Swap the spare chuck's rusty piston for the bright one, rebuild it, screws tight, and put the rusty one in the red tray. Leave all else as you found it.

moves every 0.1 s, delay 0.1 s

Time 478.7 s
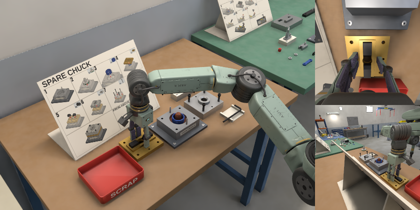C539 R484713461500600500567500425050e574660471

R500479500
R501470500
R503467502500500500489
R511469507
R520475514
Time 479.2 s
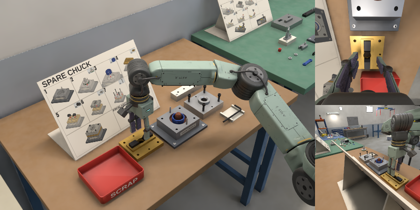C539 R485701462499600500567500425049e574655468

R530485521
R538494526e538493512
R542499529
R543500529
R541500528
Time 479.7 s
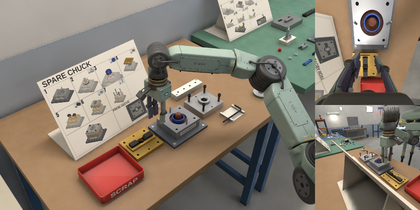C539 R502694473499600500567500425039e591650473

R536500525
R527503519
R516506511
R507505505
hold
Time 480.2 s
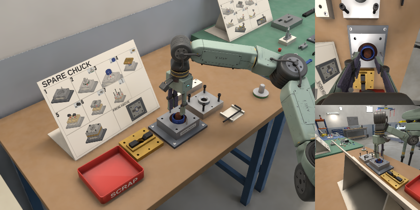C539 R519695485499600500567500425039e608652477

hold
R500500500
R500501500
R500506500
R500512500501500499500
R500514501
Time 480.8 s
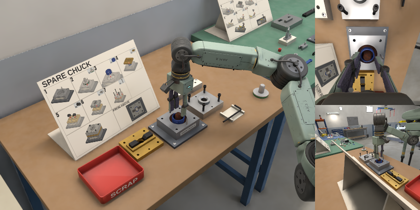C539 R519698485500600500567500425039e608652477

R500512500
R501507500
hold
hold
R500500500500500500461
hold
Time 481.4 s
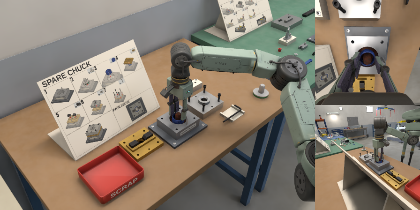C539 R519702485501600501567500425039e608654478

hold
hold
hold
hold
hold
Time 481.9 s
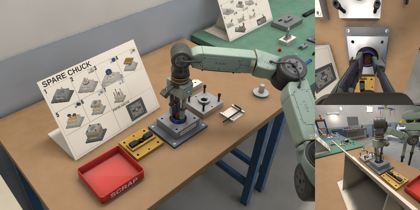C539 R519702485501600501567500425023e608654478

hold
hold
hold
R500489500
R500477500
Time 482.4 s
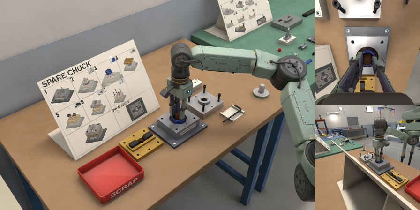C539 R519702485501600501566500425023e608654478

R500466499
R501461498500499501500
R508464494500497500500
R518472489500495500500
R530485482500493500500
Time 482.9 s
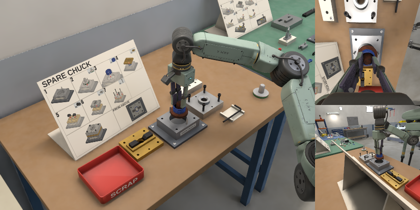C539 R521686484500600500568500427022e608648475

R539494478500491500500
R543499475500489500500
R543502475499489499500
R537512478499491499500e536507498
R530525483499493499500e532512500
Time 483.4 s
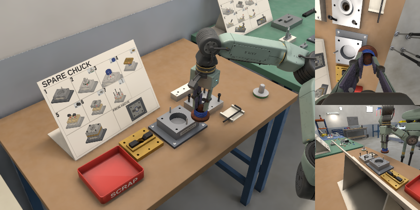C539 R541683473500600501580501439022e628647474

R518536490499496499500
R507540496499498500500
R501533499
R500523500
R500516500
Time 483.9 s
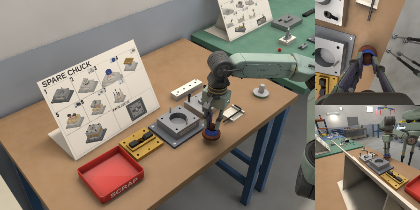C539 R549701468500600500584500445022e638655476

R500512500
R500505499
hold
R501499500
hold
